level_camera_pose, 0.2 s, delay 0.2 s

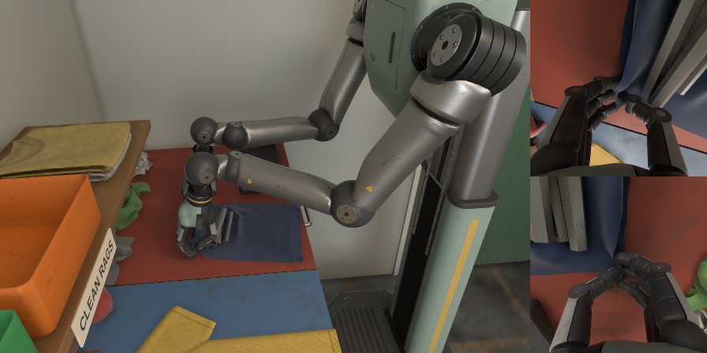R -218 688 937, -20 98 -1, -96 -20 -21, 0, tips 0 -5 143, 23 5 144, 0 12 147, -23 2 143. L -198 687 743, -19 98 -2, 96 19 20, 2, tips 0 7 142, 23 -6 144, 0 -12 146, -23 -5 144. Base. Camera 1511, -1 54 84, 100 3 0
R445672484480598499404480479000t500500500i500500500m500500500r500500500 L451672436481598498596519520002t500500500i500500500m500500500r500500500 B500500500

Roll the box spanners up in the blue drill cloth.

R440672484477597498405477479000t500512494i500497499m500489496r500499499 L445671435477597498595522520000t500490495i500503499m500509497r500504498
